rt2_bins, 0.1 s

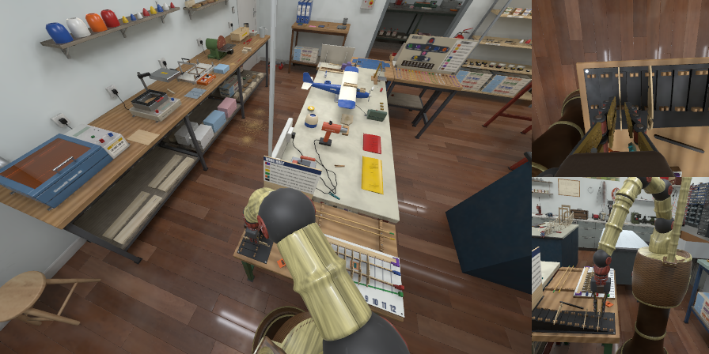R 294 487 76, 0 0 -100, 96 27 0, 17. Base. Camera 37 243 1040, 51 36 -78, 58 -82 0

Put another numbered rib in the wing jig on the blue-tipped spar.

0 128 128 125 128 128 128 222 128 128 128
